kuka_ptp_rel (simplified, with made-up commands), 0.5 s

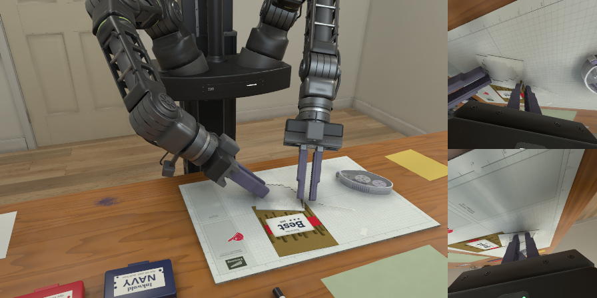R joints 26 65 24 63 8 58 -105, 649 -112 23, 7 74 -67, -100 9 0, 16. L joints -18 59 -6 83 -8 7 -9, 702 -35 25, 53 -32 -79, 47 88 -5, 12. Torso joints 499. Camera 1189 -362 412, -85 27 -45, 31 95 -1

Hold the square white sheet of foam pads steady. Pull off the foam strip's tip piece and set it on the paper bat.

R: PTP_REL {A1 -0.04, A2 0.20, A3 -0.04, A4 -0.33, A5 -0.02, A6 0.15, A7 0.00}
L: PTP_REL {A1 0.10, A2 0.53, A3 0.03, A4 -0.28, A5 -0.01, A6 -0.32, A7 -0.02}
L: GRIP(8.8)
